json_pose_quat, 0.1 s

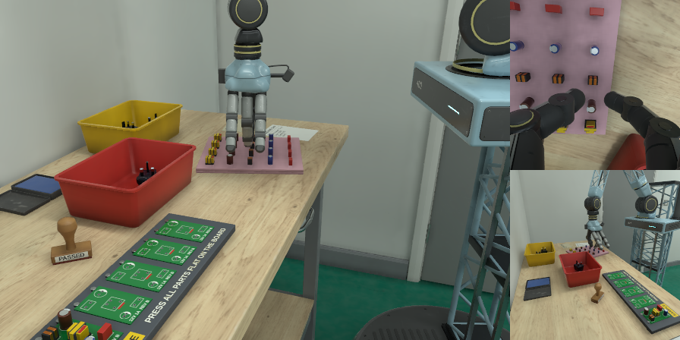R 548 -71 85, 0 3 -100, 1 100 3, 22, tips 0 -24 176, 30 125 157, 0 21 178, -30 125 157. Camera 507 962 431, 2 -92 -39, -100 -2 0
{"arm": {"position": [0.548, -0.071, 0.085], "rotation": [0.001, -0.007, -1.000, -0.013], "gripper": 0.022, "thumb": [0.000, -0.024, 0.176], "index": [0.030, 0.125, 0.157], "middle": [0.000, 0.021, 0.178], "ring": [-0.030, 0.125, 0.157]}}

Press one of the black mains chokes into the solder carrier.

{"arm": {"position": [0.548, -0.072, 0.053], "rotation": [0.000, -0.007, -1.000, -0.012], "middle": [0.000, 0.022, 0.178]}}
